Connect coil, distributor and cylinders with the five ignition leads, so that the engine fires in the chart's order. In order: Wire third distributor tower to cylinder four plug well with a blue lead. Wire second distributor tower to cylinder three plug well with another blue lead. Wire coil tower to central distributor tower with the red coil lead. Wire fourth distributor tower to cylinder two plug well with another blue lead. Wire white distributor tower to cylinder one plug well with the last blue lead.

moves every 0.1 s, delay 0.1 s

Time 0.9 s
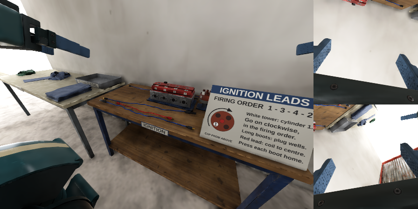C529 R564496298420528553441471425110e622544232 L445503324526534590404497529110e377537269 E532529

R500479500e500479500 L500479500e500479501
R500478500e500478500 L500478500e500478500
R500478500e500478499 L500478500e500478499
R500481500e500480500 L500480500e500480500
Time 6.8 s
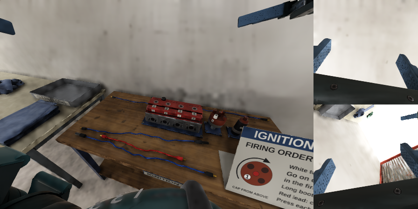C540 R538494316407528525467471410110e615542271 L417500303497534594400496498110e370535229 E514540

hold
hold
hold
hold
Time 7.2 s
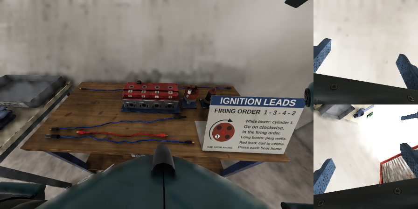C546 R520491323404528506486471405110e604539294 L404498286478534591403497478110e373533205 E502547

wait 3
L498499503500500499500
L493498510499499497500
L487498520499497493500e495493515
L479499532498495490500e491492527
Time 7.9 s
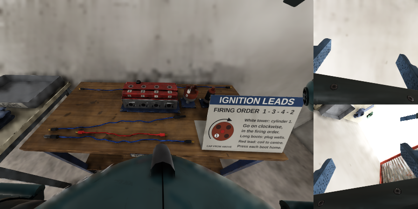C546 R520491323404528506486471405110e604539295 L401497289478536591403499477110e371531208 E502547

L471504544496492487500e489492535
L465514555494489485500e489494541
L459528564492486484500e490499547
L455545570490483484500e492506551
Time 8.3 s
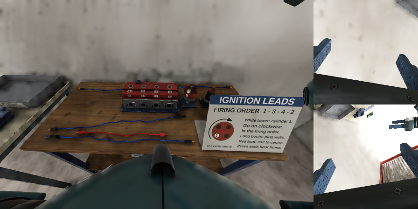C546 R520491323404528506486471405110e604539294 L389501309475546585408517464110e367529225 E502547

L454564570488480486500e496512552
L455582564485477488500
L459596553484476491500
L464605539484477495500
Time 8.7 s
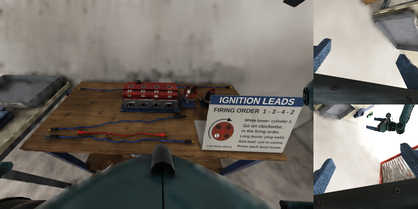C546 R520491323404528506486471405110e604539294 L370530337465568565428524435110e366537246 E502547

L470605524484479499500e507532531
L476597511485481502500e509535528
L483585501486485504500e509532520
L488566496489489504500e508525513
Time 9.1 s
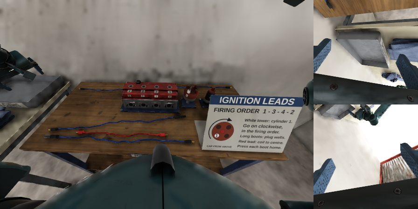C546 R520491323404528506486471405110e604539294 L358573347451580535451508413110e369550257 E502547

L493543494493493503500e505516506
L497523496497496502500e503509503
hold
hold
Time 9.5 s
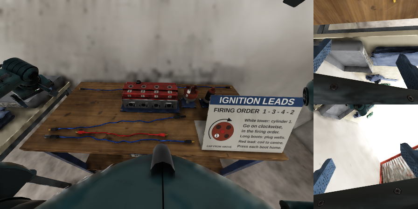C546 R520492323404528506486471405110e604539294 L355590345446581523459498409110e371555259 E502547

hold
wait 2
R498498499500499502500
R494495499499498504500e500502500
R491493498499497507500e500501500
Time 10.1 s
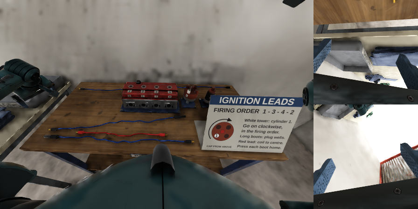C546 R519491323404526505487471405110e604540295 L355589345446581523459498409110e371555259 E502547

R489490497498497509500e500502500
R488488497497496511500e500503500
R487485498497496514500e497504502
R486482501496496517500e497505502
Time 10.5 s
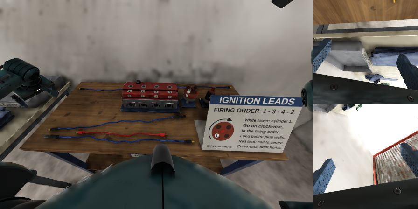C546 R514486322401512499497466406110e603540295 L355589345446581523459498409110e371555259 E502547

R487481503494497518500e498506501
R488480507491498520500e500504500 L500501500499500500500
R490479511490500521500e498505501
R493480518488502522500e498507501
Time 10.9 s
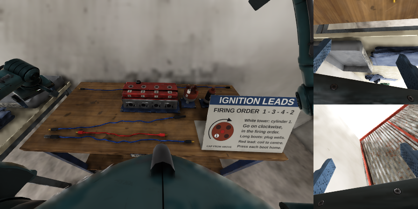C546 R509478324401484495511458410110e602542295 L355589345446581522459498409110e371555260 E502547

R495483524485504522500e499507500
R498489533482507522500e499508500
R501495540480510521500e497509501
R503505548478512518500e497509501
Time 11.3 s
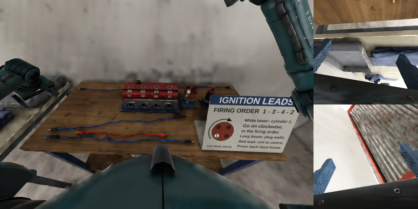C546 R507471336412454510521443420110e601546296 L355589345446581522459497409110e371555260 E502547

R505515553476515516500e497508501
R506528556474517513500
R507541557472518509500e498508500
R508553555470518505500e498507500
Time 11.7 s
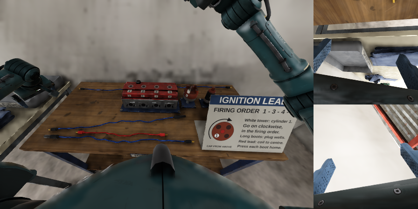C546 R509480358429447546520422441110e600549296 L355589345446581522459497409110e371555260 E502547

R508565550469519502500
R509574543469519498500
R510580534469518495500e498506500
R512583524470516492500e497509500
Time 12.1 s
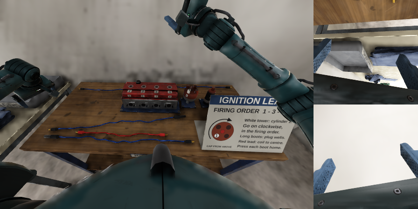C546 R513508379447475581510403477110e599552296 L355590345446581522459497409110e371555260 E502547

R511585513471514490500
R513581505472513489500
R513576497474512488500
R513569491476509487500e496506501
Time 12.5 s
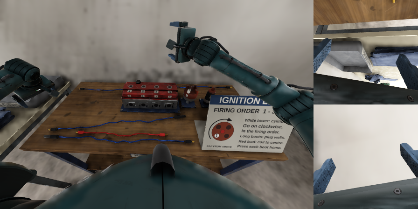C546 R518543384465519592495402518110e599554296 L355589345446581522459497409110e371555260 E502547

R513562487478507488500e497507500
R513553485480506489500
R511543484483505490500
R509534485487503492500
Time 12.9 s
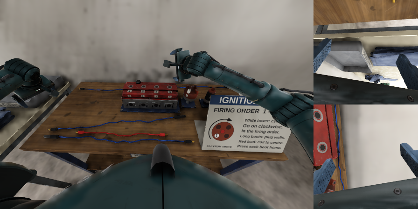C546 R523569378480551583482414548110e598556296 L355589345446581522459498409110e371555260 E502547

R507525488490502494500
R505517492493502496500
R502508496496501497500
R501503498
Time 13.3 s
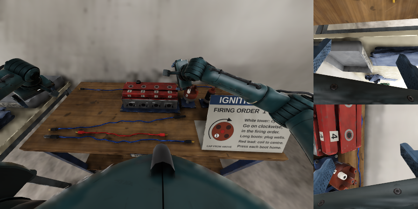C546 R526578374487563576477423560110e597557296 L355589345446581522459497409110e371555260 E502547

R500500500500500500500
hold
R500499500
R501500499500500499460 L500501499500500500460
R502502496500502498460 L499502498501499500460
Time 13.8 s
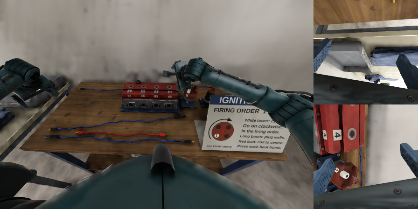C546 R526579373488564576477424560109e598557296 L355589345446581522459497409110e371555259 E502547

R503506491499504495460 L499504496501498501460
R505512484498507491460 L499507493501497502460
R508515479498509488468 L498510491501496503464
R509516476498510487500 L497511489501495503500
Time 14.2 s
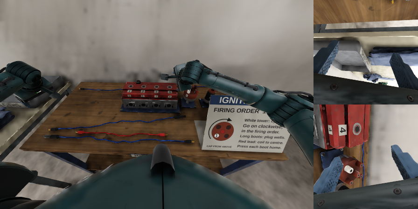C546 R528582368499566575474427563073e595557297 L355592343443580521462498407078e370555257 E502547

R509516475498511486500 L498512489501495503500
R509516475497511486500 L498512489501495503500
R509516475497511486500 L498513490501496503500
R509517475496511486500 L498512490501495503500
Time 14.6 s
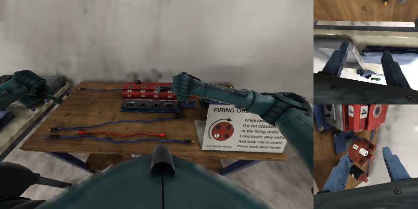C546 R532589358524566571471435570055e590559299 L354597338438577518469498405055e370554255 E502547

R509518474495511487500 L498513489500495503500
R508519474492510489500e484504505 L498513489500495503500
R507519474490510490500e485483511 L498513489501495503500
R508518474489511491500e483467515 L499514490501496503500
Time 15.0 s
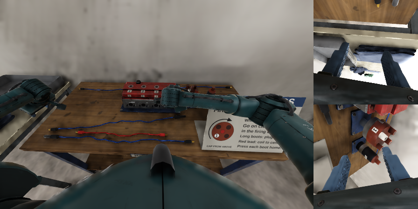C546 R535597347546566560471447580055e583559303 L353602334434574514476498403055e369555253 E502547

R508518474489511491500e481466514 L498514490501496503500
R508518474489511491500e479472511 L498514490501495503500
R508518474489511491500e478482508 L498514490501495503500
R508518474488511492500e478490506 L499515490501495503500
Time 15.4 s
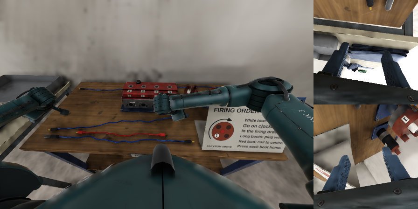C546 R539605335563566541479464591055e574547307 L352608329430570511483498401055e369556252 E502547

R507520473488511493500e482497504 L499516489501495503500
R506523470487511495500e487501502 L499518489501495503500
R506524469486511497500e487500502 L498519488501495503500
R506524471486510498500e487499502 L498519489501496503500
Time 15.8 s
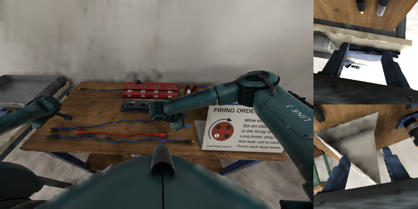C546 R542614323574565517491484598055e568547309 L352616325426567506491499400055e370560252 E502547

R504521476488509499500e491501501 L498516491501496502500
R503514482492507499500e494502500 L499511493501497502500
R502509489495504500500e496502500 L500508495
R501504496498502500500e499500500
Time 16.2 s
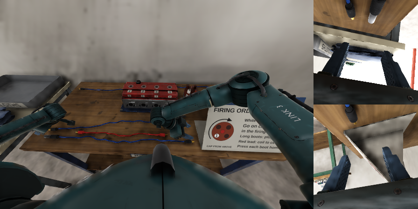C546 R543621314576564500502498600055e565547309 L351622321424565504496500400055e371561252 E502547

R500501499e500501500
Re500500500
hold
R500502500500500500478 L500501500500500500481
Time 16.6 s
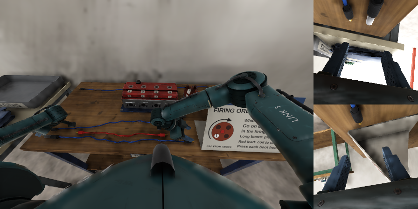C546 R544623313576564497504499600055e564547309 L351623321424564503496500400055e371562252 E502547

R501506500 L500506500
R502513499 L499513500500499500500
R503522499 L499522500
R504527499499499500500 L499528500
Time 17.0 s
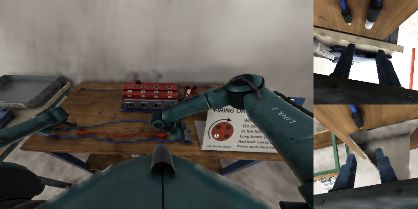C546 R544628313577564497504499600033e564551309 L350628321423564503497500400036e372565252 E502547

R504529498 L499530500
R503526498 L499526500
R501521499 L500520500
R501515500 L500516500
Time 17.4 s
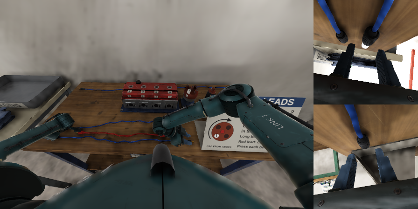C546 R546639312577564497503501600033e562558307 L350639321423564502497500400036e375571254 E502547

R500514500e495506499 L500514500
R500512500 L500512500
R499509500 L500509500
R500505500 L500505500
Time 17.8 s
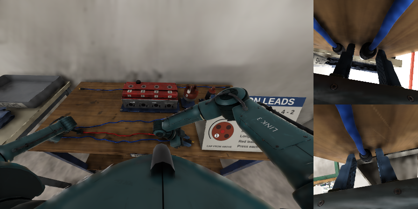C546 R546643312577564497503501600033e560560307 L350644321423564503497500400036e377574254 E502547

R500505500
hold
hold
R500503500 L500501500
R500501500500500501467 L500500500499500499464
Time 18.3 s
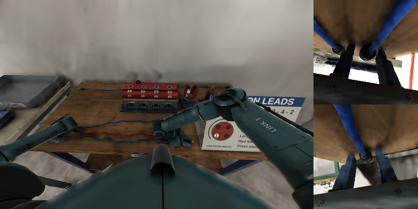C546 R546643312577563497503500600033e560560307 L350644321423564503497501400036e377574255 E502547

L500499500
hold
R501501500500500501500
hold
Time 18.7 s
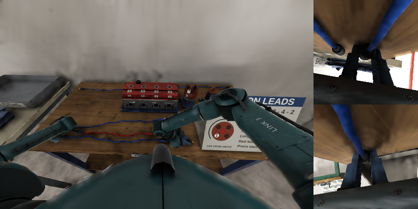C546 R545643312577564497503500600012e560560307 L350643321424565502497500400017e376573254 E502547

hold
R501500501501500500500 L501499501
R499496501503500501500 L502495501503500500500
R497490501506499502500 L504490501506500499500
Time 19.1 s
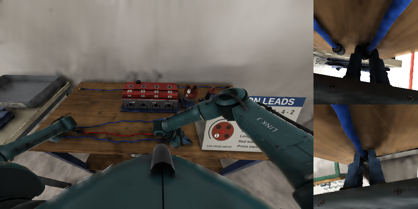C546 R545642312576565498503499600011e561559307 L351643321424565503497502400013e376573254 E502547

R493480502510499503500 L507481501510499497500
R491472503514499504500 L509473502514499495500
R489467505517499505500 L512467503517500494500
R489465507518499505500e501475504 L514467503518500494500
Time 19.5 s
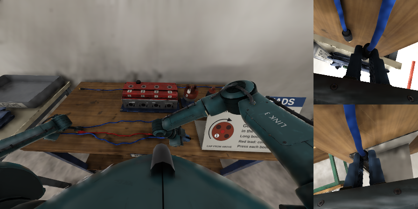C546 R542632314572568513502479598011e563551308 L354632322428567516498521402013e371563249 E502547

R488463512519499505500e499471504 L520468506518499494500
R488462518519499505500 L526469509518499493500
R489465522517499506500 L531472512517499492500
R490468524516499509500 L536475514516499491500
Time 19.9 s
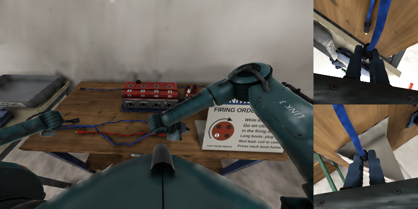C546 R537615321566568533503454589011e564539310 L365618325434568533503546411013e367552246 E502547

R490470527516498510500 L541478516515499490500
R490470530515498512500 L546479518515500489500
R490470533514499513500 L549480519514499488500
R490469535513499513500 L551481520513499487500
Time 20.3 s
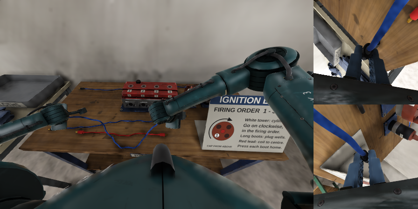C546 R533602333554569549512437576011e569530309 L384608332445569547513563424013e369557248 E502547

R491470536511499513500 L552482520512499486500
R492471535510499515500e517483494 L553481520511499486500e516529520
R495472534510500516500 L553482519510499486500
R498474533509499516500 L553483519509499485500
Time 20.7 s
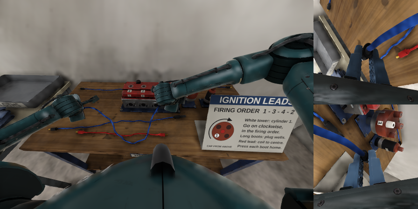C546 R529590348539570560525429566011e577524306 L406601341458570557529570435013e376571257 E502547

R501477531507499516500 L554485519508499484500
R504478530506500517500 L554485520508499484500
R508481528505500517500 L554486520507498484500
R512483526504499517500 L555487519505498483500
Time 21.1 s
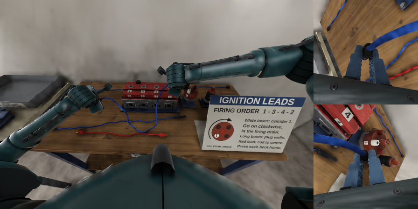C546 R531581361521571567542432559011e588523302 L429595349473572565547568444013e389583270 E502547

R517485525503500518500 L555489518504499482500
R520487524502500518500 L555490518504499482500
R524490522500500518500e530506482 L555491519503498482500
R528493521499500518500e530507480 L556491519501498482500
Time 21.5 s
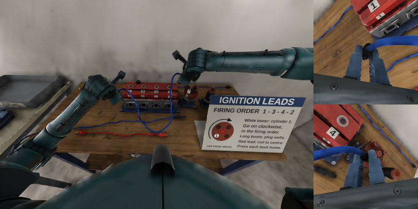C546 R539575371502573569559444558011e601525295 L453590357491573568565556448013e406589282 E502547

R532495519498500518500e527507480 L555493518500498482500
R535497517496501518500e525509480 L555493517499497482500
R536498516495501517500 L555494517498497483500
R537499515494501517500 L556494518497498483500
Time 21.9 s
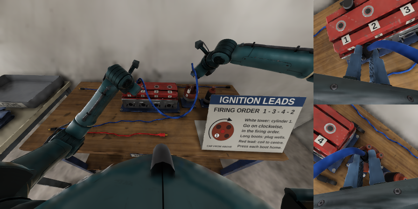C546 R553573379483574565572464560011e612529287 L476587364508575566579536451013e425591291 E502547

R535502515493501516500 L555495518496498483500
R531504515492501516500 L552496519495497483500
R525509515492501514500 L547498520494497485500
R520514514493501511500 L541501522495498488500
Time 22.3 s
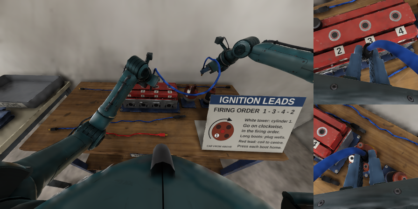C546 R567575386467575557578488561011e614534285 L499585373523576561587512452013e443588296 E502547

R512523515495501506500 L533504525497498492500
R504531515496501503500 L525507527498499495500
R496535514498500502500e484516515 L518509526499499497500
R492533512499500502500e485514512 L512509524499500498500
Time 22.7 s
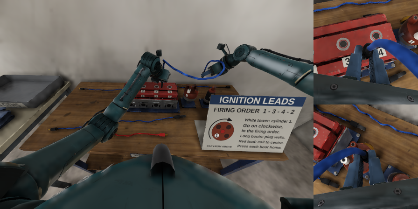C546 R570587392462576553579498561011e609542290 L511589383529576558588502453013e453581300 E502547

R493526509499500501500 L507507518499500498500
R495517505499500501500 L503505512
R497507502 L501502506
hold
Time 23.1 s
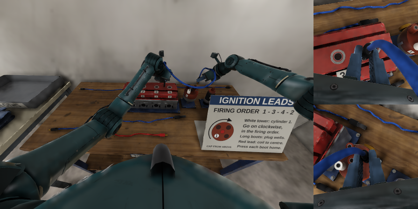C546 R567595395460576552579500561013e605546293 L514591389530577557588500453013e456578302 E502547

hold
hold
hold
hold
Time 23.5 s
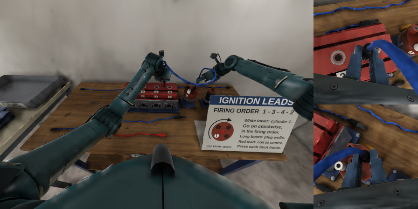C546 R567595395460576552579500561015e605546293 L513591389530576557588500453013e456578302 E502547

hold
hold
hold
hold
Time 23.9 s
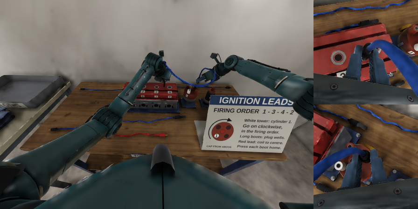C546 R567595395460576552579500561016e605546293 L513591389530576557588500453013e456578302 E502547

hold
hold
hold
hold
hold
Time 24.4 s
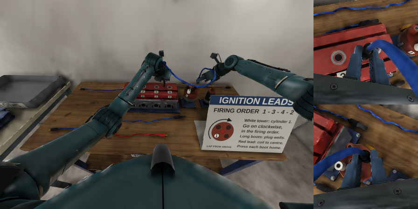C546 R567595395460576552579500561016e605546293 L513591389530576557588500453013e456578302 E502547

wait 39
L501500500
R500500501 L503500501
R500501502 L506501502
R499503502 L511502504
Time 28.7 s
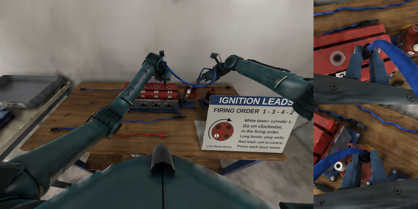C546 R567595395460576552579500561016e604546294 L515591389530576557588500453013e457577302 E502547

R498503502 L516503506
R498503503 L519504507
R498504503 L517505506
R498506502 L511506503
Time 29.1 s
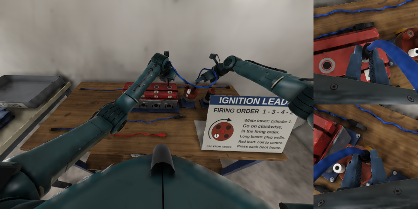C546 R566597396460576552579500561016e602547295 L522593392530577557588500453014e463573303 E502547

R500507501 L504506501
R500509500 L500508500
R500509499 L499509500
R500507500 L500507500
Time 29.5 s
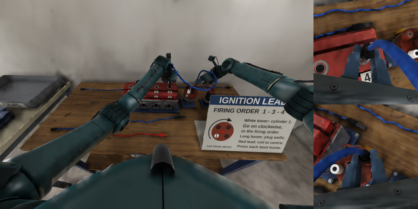C546 R566600397460575552579500561016e602549295 L523596392530576557588500453018e464574302 E502547

R501505500 L500505501
L500505501
hold
R500503500499500499500
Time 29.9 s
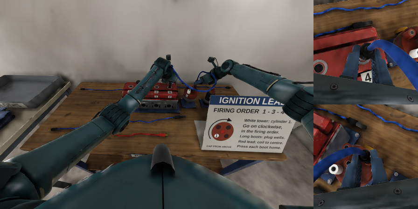C546 R566601397460575552579500561016e602549295 L523597392530577557588500453020e464574302 E502547

hold
L500502501
R501507500 L500508501
R501510500 L500516500
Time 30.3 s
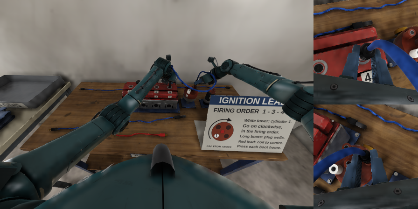C546 R566601397460575552579500561016e601549296 L523598392530577557588500453020e464574302 E502547

R501513500 L500520500500498500500
R501513500 L500523501500496500500
R501516500499502499500 L500525501499495501500
R501519500498503499500 L500532501498495501500
